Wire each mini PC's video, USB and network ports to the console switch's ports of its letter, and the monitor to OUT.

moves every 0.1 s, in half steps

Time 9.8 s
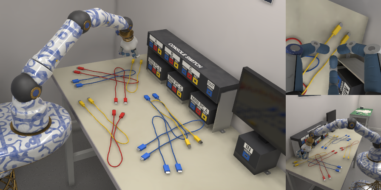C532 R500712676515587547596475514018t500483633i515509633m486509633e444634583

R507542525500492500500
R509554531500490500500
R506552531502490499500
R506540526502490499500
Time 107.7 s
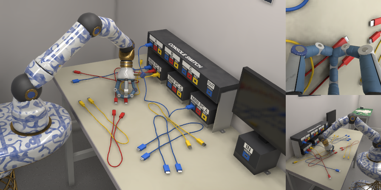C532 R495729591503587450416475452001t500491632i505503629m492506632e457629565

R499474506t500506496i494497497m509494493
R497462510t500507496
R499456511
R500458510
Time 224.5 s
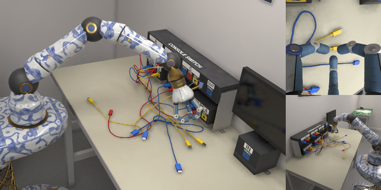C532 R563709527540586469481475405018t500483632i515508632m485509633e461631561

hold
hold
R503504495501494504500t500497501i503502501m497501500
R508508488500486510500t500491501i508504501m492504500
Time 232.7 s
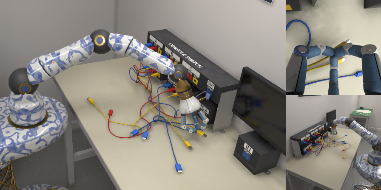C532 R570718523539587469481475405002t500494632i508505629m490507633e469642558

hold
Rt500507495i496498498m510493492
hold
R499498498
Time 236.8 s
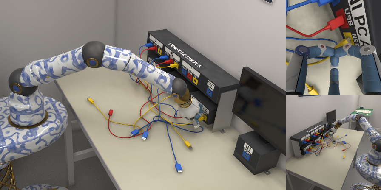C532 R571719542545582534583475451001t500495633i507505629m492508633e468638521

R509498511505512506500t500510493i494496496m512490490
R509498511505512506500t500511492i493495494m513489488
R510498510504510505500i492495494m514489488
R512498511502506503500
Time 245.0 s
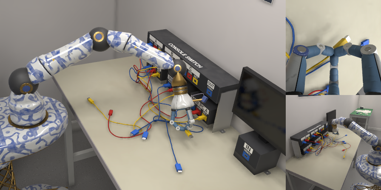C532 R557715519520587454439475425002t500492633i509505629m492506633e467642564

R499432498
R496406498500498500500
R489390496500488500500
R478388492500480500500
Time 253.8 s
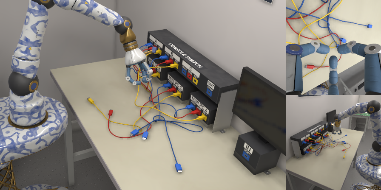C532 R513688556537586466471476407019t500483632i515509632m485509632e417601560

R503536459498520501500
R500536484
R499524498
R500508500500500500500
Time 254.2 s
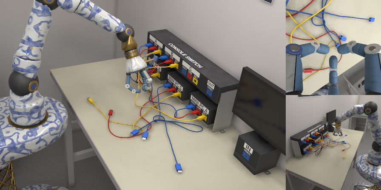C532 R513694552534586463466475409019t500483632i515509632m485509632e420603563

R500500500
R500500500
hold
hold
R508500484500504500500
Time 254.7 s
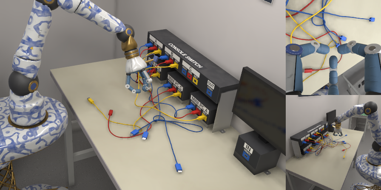C532 R513694552534586463465475410019t500483632i515509632m485509632e420603563

R517500466501510502500
R528500442502518503500
R539500421504522502500
R545500406504526502500
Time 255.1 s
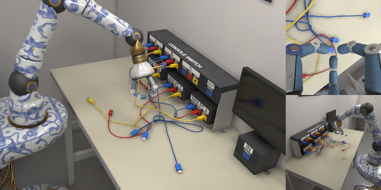C532 R520694538527588461454476415019t500483632i515509632m485509632e427606563

R547500399505528503500
R548500396505530503500
R548500393504530502500
R549500395504530502500
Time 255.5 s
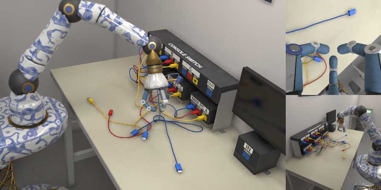C532 R530694516516590459436478426019t500483632i515509632m485509632e442612559

R549502397506528501500
R550510402506526501500
R546518413503524500500
R540538438502518499500
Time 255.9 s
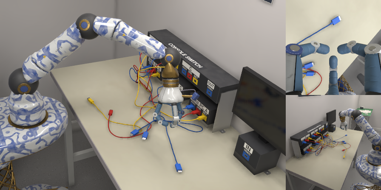C532 R539697496507592461424479439019t500483632i515509632m485509632e458624550

R533554461502510499500
R525554483
R516544495
R506524501
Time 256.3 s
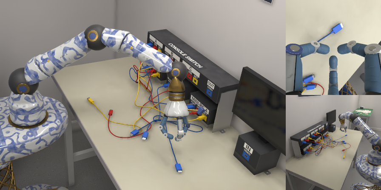C532 R544708493506592461422480441019t500483632i515509632m485509632e466633546

R501508502
hold
R500500500
R500502497
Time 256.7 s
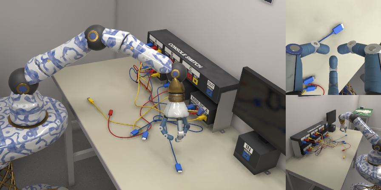C532 R544708493506592461422480441019t500483632i515509632m485509632e466633546

R502512493497500500500
R504524489494500499500
R508544481492500499500
R509556475490502497500
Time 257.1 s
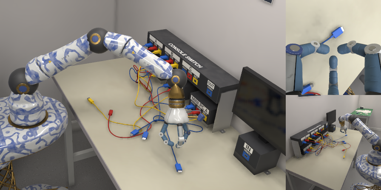C532 R545715490506590457422478442019t500483632i515509632m485509632e468636547

R510560474488502497500
R508552478489500496500
R506540485493500498500
R503526488496500498500
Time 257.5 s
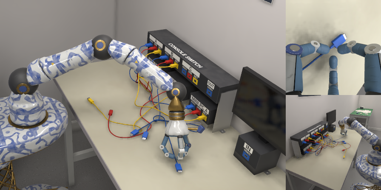C532 R547725485507587451421475444019t500483632i515509632m485509632e472643548

R503518490
R502514493
R501516494
R501516494
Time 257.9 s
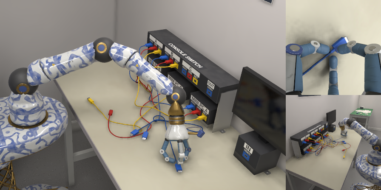C532 R547728484508587451421475444019t500483632i515509632m485509632e473646547

hold
hold
R500506497m500500501
R500508497t500503501i498499501m502499501
Rt500505501i496498501m503498501
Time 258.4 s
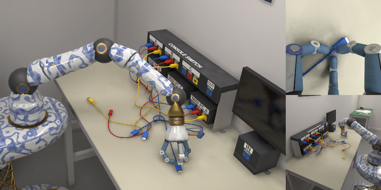C532 R547729484508587451421475444018t500483632i515509633m486509632e473646547

Ri496497500
Rt500504500i499499499m503497500
Rt500505500m504497500
Rm504497500
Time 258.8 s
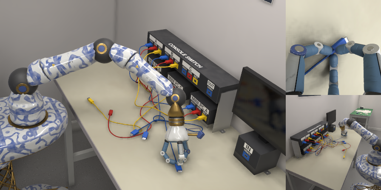C532 R547729483508587451421475444010t500489633i514507632m489507632e473646547

Rt500505500
Rt500499500i500500501m504497500
Rt500502498i498499499m502497498
Rt500504497i495497497m504496496
hold
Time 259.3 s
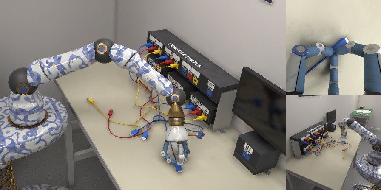C532 R547729483508587451421475444006t500492632i513507631m492506632e473646547

R502500499
R500494500m504496496
R500484503t500505497i497498499m505495496
R499474506i497498499m506495495
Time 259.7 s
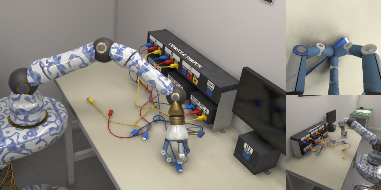C532 R547727484508587451421475444002t500492632i509505629m492507632e473646547

R499462508t500505497i497498499m507494495
R499456511
R499458511t500506496i497498499m508493494
R497468510t500508495i496498498m509492493
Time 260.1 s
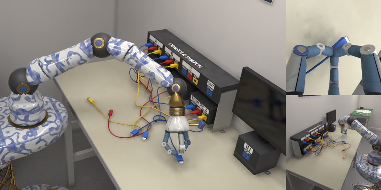C532 R547719486508587451421475444001t500492633i507504629m493507633e471641548

R498482504
Rm509492492
R500500500i496497497m510492492
hold
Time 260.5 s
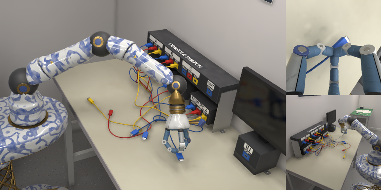C532 R547717486508587451421475444001t500493633i507504629m493507633e470640548

hold
hold
R500482500
R500460500
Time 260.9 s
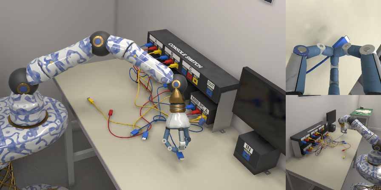C532 R547715486508587451421475444001t500493633i507504629m493507633e470640548

R500430500500498500500
R499408498500494500500
R498396494500482500500e468448482
R498390491498466501500e457436475
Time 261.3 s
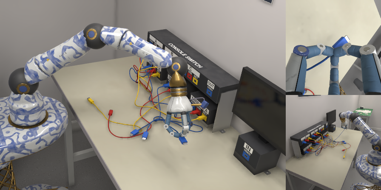C532 R547696486513587452426475437001t500493633i507504629m493507633e465632546

R496388485498448501500t500509494i495497497m510491491e445428469
R496388482500434500500
R497388480500426500500t500510493i494496496m511490490
R496390482500424500500t500511492i492496494m513490488
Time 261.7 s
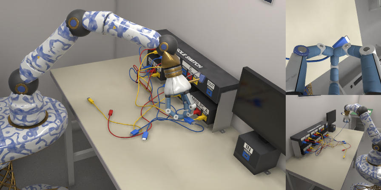C532 R547672483534586463465475410000t500493633i507504629m493507633e452617538

R493402498500424500500i492495494m513489488
R488414520500424500500
R481442553500428500500i492495494
R476470583501434502500
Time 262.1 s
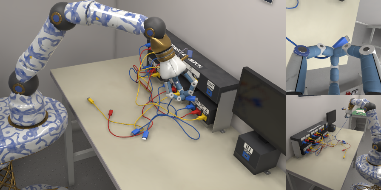C532 R544656490548586485516474405000t500493633i507504629m493507633e440609530

R473496601501444502500
R474512605501454502500
R473522608501460502500
R473524608501462502500
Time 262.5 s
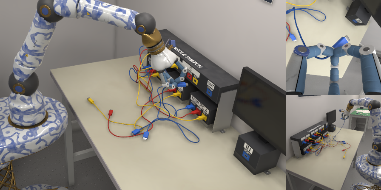C532 R539659513550586501547474415000t500493633i507504629m493507633e430603533

R472524606501464502500
R475524604503466500500
R478528604503468500500
R481530605503472500500
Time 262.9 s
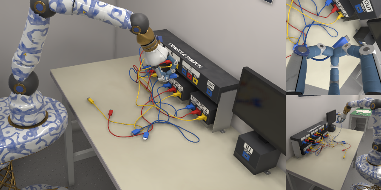C532 R533664536549586514566474429000t500493633i507504629m493507633e423600536

R486532605504478499500
R488538604504484499500t500508494i495497497m510491491
R492544603506490498500
R497546602508494497500
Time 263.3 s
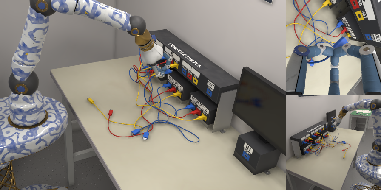C532 R531673558548585522572476435000t500493633i507504630m493507633e422600539

R505544593506498498500t500509494i495497496
R512542585506500498500t500510493i493496495m512490489
R518536570506500498500t500511492i492495494m513489488
R525530557t500510493i493496495m512490489
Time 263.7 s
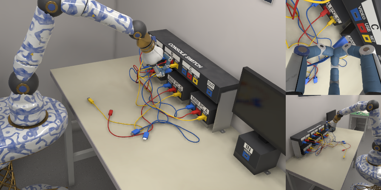C532 R534681575549583525572477435000t500494633i507504630m494507633e427602544

R536524543t500511492i492495494m513489488
R545520534t500508494i495497496m510491491
R541518526
R535514518
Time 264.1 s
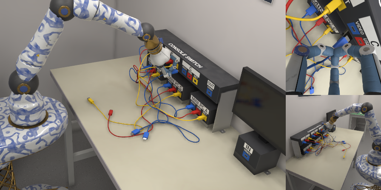C532 R543686582549583525572477435000t500494633i507504630m493508633e437607548

R520506509
R508502504
hold
hold
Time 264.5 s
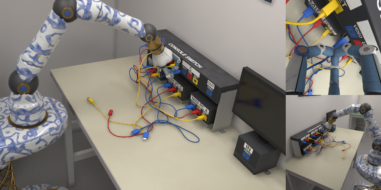C532 R545686583549583525572477435000t500494633i507504630m493508633e439609549

R500500500502500499500
R502500503
R507502505
R508504507
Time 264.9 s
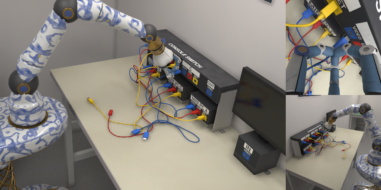C532 R546687584550583526572477434000t500494633i507504630m493508633e440609549

R507504505
R507504505
R508504504
R510504503
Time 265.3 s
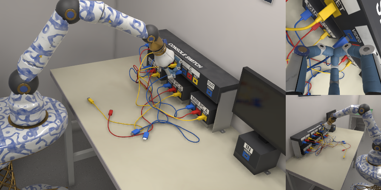C532 R547688585550583526572477434000t500494633i507504630m493508633e441610550

R510502503
R510502503
R510502503
R510500503
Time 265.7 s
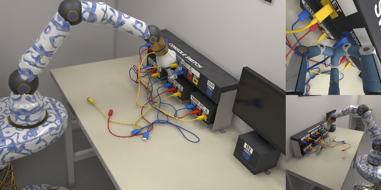C532 R549688585549583526572477434000t500494633i507504630m493508633e443611550

R508496504497500500500
R511496507497502500500t500509493i494496495m511490490
R512496508t500510493i493495495m513489489
R515496506t500512492i491495494m514489488
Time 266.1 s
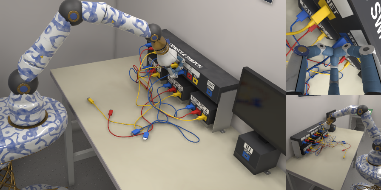C532 R550687586550583524571477434000t500493633i507504630m493507634e444612551

R516500508500500500500
R519500508m514489487
R520500509
R520502509
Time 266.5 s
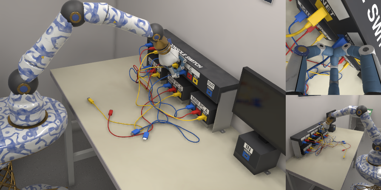C532 R552687586549584524572477434000t500493633i506504630m493507634e446613552

R520500509
R524500511
R528500513
R505504503500500500500
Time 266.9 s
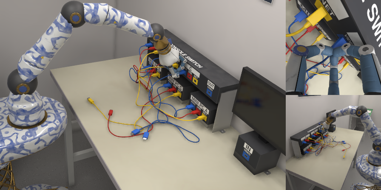C532 R552687586549584524572477434000t500492633i506503629m493506633e447614552

R504502505
hold
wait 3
R505500506i492495493
R504500505500502497500t500507494i496497496m509492491
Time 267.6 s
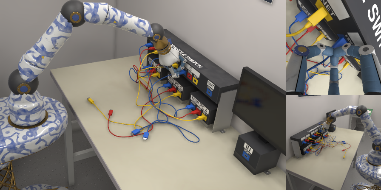C532 R552687586548584524572477434000t500493633i506504630m493507634e446613552

R498498501t500497497i503501500m500498496
R492496499500500500500t500491499i508504503m493501499
R481488492t500490500i508505503m492502499
R468478485m492502500
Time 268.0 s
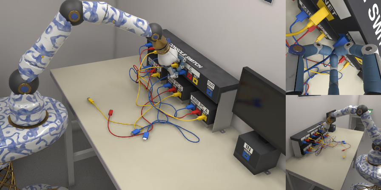C532 R550686585549584524572477434012t500486632i512507632m488507632e443612551

R453470476
R438466467500496500500m499500500
R421478455498484501500
R411498443498470501500
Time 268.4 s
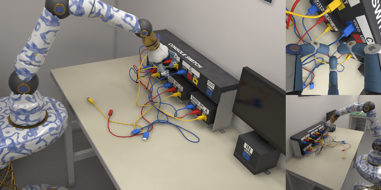C532 R537681579549583526575476438019t500482633i515509632m484509632e431604545

R407514438497458502500
R407524438497452502500
R407528438496450501500
R407528438496450501500
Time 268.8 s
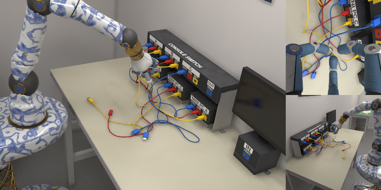C532 R517685566538584538590475465019t500482633i515509632m485508632e419599537

R409528437497450502500
R410530438495450504500
R407528438496450501500
R409528440496450501500
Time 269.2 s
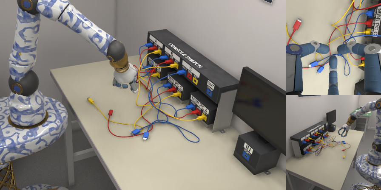C532 R497691554523585547597474500019t500482633i515509632m485508632e412598534

R414534443496452501500
R424542453496458501500
R445556469497470502500
R466566486498480501500
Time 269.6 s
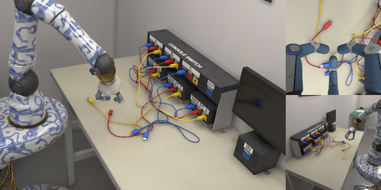C532 R481700545510586550592473528019t500482633i515509632m485508632e412598532

R487562500498490501500
R497548505
R501526504
hold
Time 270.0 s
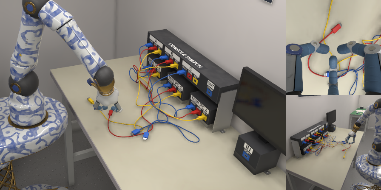C532 R479710545507586550591474532019t500482633i515509632m485508632e419599530

hold
hold
R501508514500504500500t500495500i505502500m496503501
R502520532500510500500
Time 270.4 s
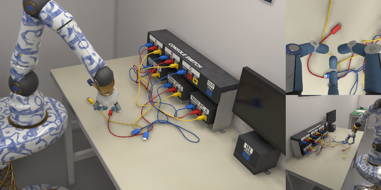C532 R480711547508586550592474530023t500480633i517510632m483509633e419599530

R503532552500516500500i504502500
R502542567500522500500t500499500m498501500
R503544574500524500500
R502544573500524500500
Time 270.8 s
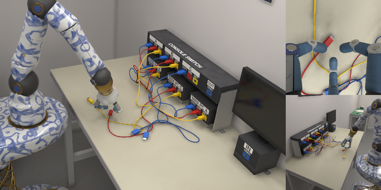C532 R480720561515587548595475516029t500478633i520511633m481511633e422600533

R501536556501518502500
R500528538500512500500
R500522523500506500500
R501518514
